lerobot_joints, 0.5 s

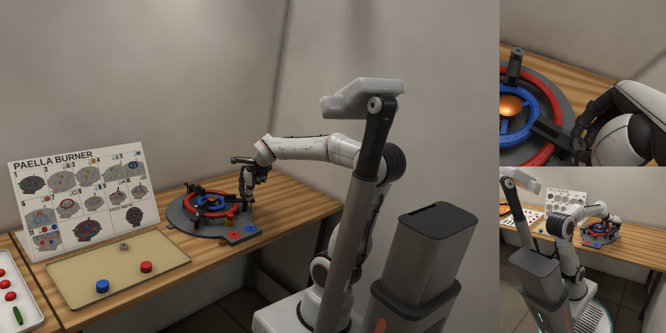R joints -2 -14 124 -40 43 35, 552 -27 84, 4 -1 -100, 90 -43 4, 13, tips 17 49 176, 34 85 177, 7 82 177, -14 60 79, -31 60 72. Torso joints 301. Base. Camera -480 796 760, 72 -57 -39, -58 -81 12
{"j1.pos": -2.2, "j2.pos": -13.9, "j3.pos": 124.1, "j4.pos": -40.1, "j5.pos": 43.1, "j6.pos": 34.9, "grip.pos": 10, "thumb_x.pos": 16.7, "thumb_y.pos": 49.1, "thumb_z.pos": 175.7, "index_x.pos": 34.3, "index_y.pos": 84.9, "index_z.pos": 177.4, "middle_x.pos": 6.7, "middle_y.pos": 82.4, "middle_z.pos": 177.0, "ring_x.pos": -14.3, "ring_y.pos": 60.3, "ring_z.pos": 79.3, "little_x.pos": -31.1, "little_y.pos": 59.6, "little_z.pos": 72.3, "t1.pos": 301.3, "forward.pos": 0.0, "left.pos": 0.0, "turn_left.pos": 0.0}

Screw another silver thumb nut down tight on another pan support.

{"j1.pos": -5.0, "j2.pos": -12.2, "j3.pos": 122.7, "j4.pos": -48.7, "j5.pos": 49.3, "j6.pos": 46.2, "grip.pos": 0, "thumb_x.pos": 33.8, "thumb_y.pos": 91.2, "thumb_z.pos": 156.7, "index_x.pos": 29.3, "index_y.pos": 63.9, "index_z.pos": 168.4, "middle_x.pos": 7.6, "middle_y.pos": 64.0, "middle_z.pos": 168.1, "ring_x.pos": -14.8, "ring_y.pos": 61.2, "ring_z.pos": 78.9, "little_x.pos": -30.6, "little_y.pos": 59.5, "little_z.pos": 72.4, "t1.pos": 301.3, "forward.pos": -0.2, "left.pos": 0.0, "turn_left.pos": 0.0}
